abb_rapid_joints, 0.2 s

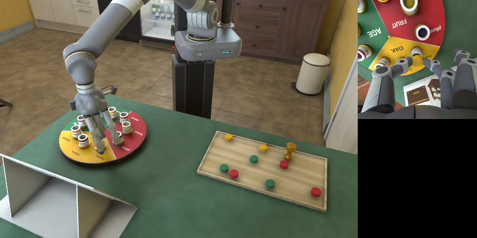R joints 38 50 -17 76 1 64 -103, 513 -489 106, 4 2 -100, 90 44 5, 21, tips 0 -23 175, 30 94 177, 0 22 178, -30 94 176. Torso joints 820. Base. Camera 1351 -338 769, -78 14 -60, 18 98 -1
MoveAbsJ [37.9,50.4,-16.7,76.3,1.2,64.5,-103.2], vmax, fine, tool0;
g_MoveTo 20.9;
Set_thumb [0.0,-22.5,174.6];
Set_index [30.3,94.4,176.6];
Set_middle [0.0,21.7,177.5];
Set_ring [-30.3,94.2,176.3];
Set_torso [820.2];
Set_base [0.0,0.0,0.0];

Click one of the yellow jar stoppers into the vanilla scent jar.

MoveAbsJ [38.5,51.2,-16.3,75.7,1.5,64.6,-103.6], vmax, fine, tool0;
g_MoveTo 6.4;
Set_thumb [0.0,14.2,154.4];
Set_index [30.3,94.3,176.7];
Set_middle [0.0,-35.4,137.6];
Set_ring [-30.3,94.1,176.3];
Set_base [-0.1,0.0,0.0];
